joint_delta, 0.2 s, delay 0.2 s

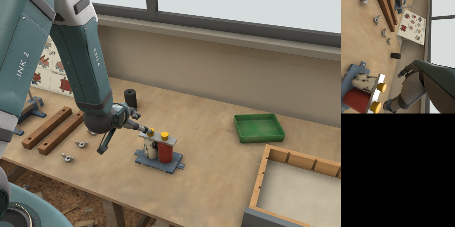R joints -9 43 132 -51 -61, 567 60 165, 59 -44 -67, 59 80 0, 49, tips 15 3 124, 15 91 126, 6 44 75. Torso joints 778. Camera -24 -341 737, 71 36 -61, 44 -90 -2

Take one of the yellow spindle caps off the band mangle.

R513578449473501473t500519500i500480500m500500500
